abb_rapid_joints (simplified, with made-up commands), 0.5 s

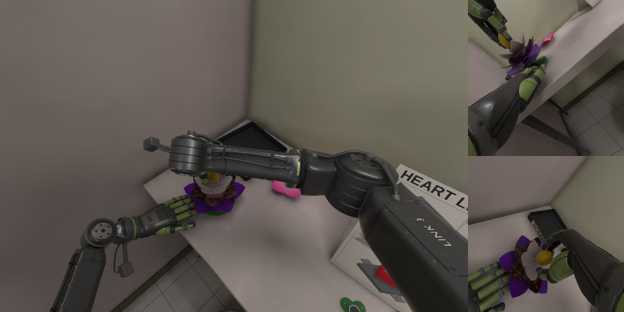R joints 71 -6 -88 84 34 -99 100, 466 115 911, 0 1 -100, 97 -25 0, 43, tips 15 18 124, 24 76 126, 6 76 125, -10 40 66, -22 39 59. L joints -14 13 13 103 68 -65 -70, 369 213 747, 22 -26 -94, -61 71 -34, 30, tips 56 -104 74, 27 -144 96, 4 -153 102, -17 -145 97, -40 -123 85. Torso joints 451. Base. Head 7 49. Camera 97 11 1418, 66 8 -75, 12 -99 0
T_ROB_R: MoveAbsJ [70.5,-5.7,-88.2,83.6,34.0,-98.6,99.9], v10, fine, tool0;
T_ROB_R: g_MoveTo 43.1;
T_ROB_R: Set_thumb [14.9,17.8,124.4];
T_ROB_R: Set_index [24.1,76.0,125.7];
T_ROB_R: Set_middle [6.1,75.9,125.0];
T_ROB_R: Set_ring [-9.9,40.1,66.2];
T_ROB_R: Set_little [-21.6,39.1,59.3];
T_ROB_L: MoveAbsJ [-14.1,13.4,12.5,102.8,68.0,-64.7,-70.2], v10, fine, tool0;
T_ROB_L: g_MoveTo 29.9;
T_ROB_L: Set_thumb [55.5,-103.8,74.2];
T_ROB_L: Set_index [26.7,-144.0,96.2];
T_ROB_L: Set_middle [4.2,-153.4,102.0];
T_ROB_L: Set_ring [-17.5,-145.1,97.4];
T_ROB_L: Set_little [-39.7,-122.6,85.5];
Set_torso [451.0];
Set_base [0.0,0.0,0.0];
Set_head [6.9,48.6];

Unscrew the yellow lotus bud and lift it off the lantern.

T_ROB_R: MoveAbsJ [74.0,-18.6,-90.7,62.0,45.4,-111.1,126.9], v200, fine, tool0;
T_ROB_R: g_MoveTo 31.3;
T_ROB_R: Set_thumb [14.9,24.4,124.4];
T_ROB_R: Set_index [24.1,70.0,125.7];
T_ROB_R: Set_middle [6.1,69.7,125.0];
T_ROB_R: Set_ring [-9.9,40.1,66.3];
T_ROB_R: Set_little [-21.6,39.4,58.4];
T_ROB_L: MoveAbsJ [-13.6,13.7,11.4,102.7,64.5,-65.3,-67.4], v20, fine, tool0;
T_ROB_L: g_MoveTo 15.2;
T_ROB_L: Set_thumb [55.5,-103.7,74.3];
T_ROB_L: Set_index [26.7,-144.0,96.3];
T_ROB_L: Set_middle [2.8,-132.3,119.8];
T_ROB_L: Set_ring [-17.4,-145.6,96.9];
T_ROB_L: Set_little [-39.8,-122.6,85.4];
Set_base [0.0,-0.1,0.0];
